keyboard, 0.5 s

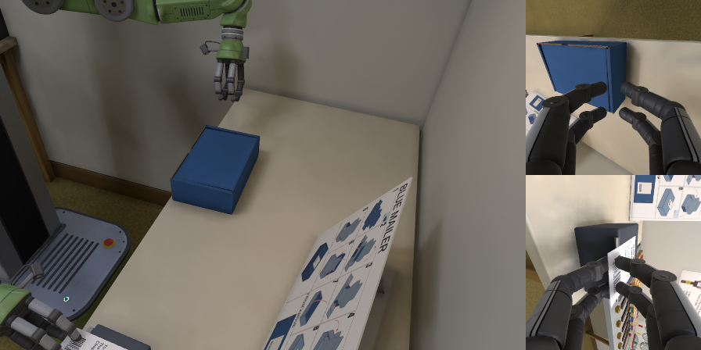R -293 726 350, 84 42 -33, 39 -91 -15, 2, tips 18 -8 147, 18 10 147, -18 10 147, -18 -7 147. L -55 648 1049, -2 86 -52, 29 50 82, 16, tips 19 16 147, 18 -16 146, -18 -16 147, -18 16 147. Base. Camera 802, 4 67 74, 100 -6 0

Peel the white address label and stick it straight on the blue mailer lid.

R> r5 x2 thumb 0 10 -5 index 0 -15 -8 middle 0 -15 -8 ring 0 15 -9
